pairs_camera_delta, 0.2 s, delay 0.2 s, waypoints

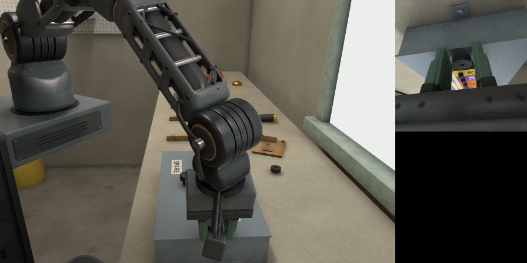R 29 152 495, -2 81 59, -100 2 -7, 30. Base. Camera 404, 1 -93 -37

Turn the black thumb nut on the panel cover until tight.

position x=+2 y=+2 z=+0 rotation rx=-6.7 ry=-5.9 rz=-3.1 grip=-1 | base forward=+0 left=+0 turn_left=-0.1
